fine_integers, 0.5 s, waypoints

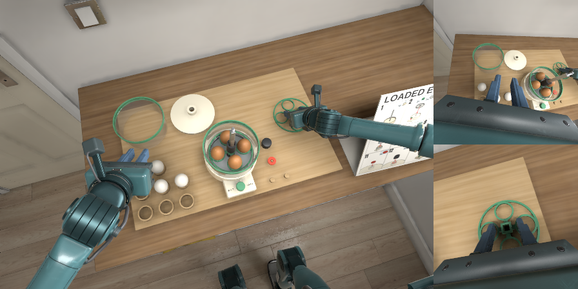R 628 -232 897, 61 0 -79, 0 -100 0, 46. L 517 262 1158, 68 -22 -70, -31 -95 0, 22. Base. Camera 293 134 1682, 35 -8 -93, -28 -96 -2
62824,-23244,89694,29691,-37,10152,4595,51688,26242,115778,27493,-4320,11646,2193,0,0,0

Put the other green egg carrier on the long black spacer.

62790,-23231,89393,29687,-38,10160,595,51675,26241,115795,27490,-4323,11651,2193,-31,24,1
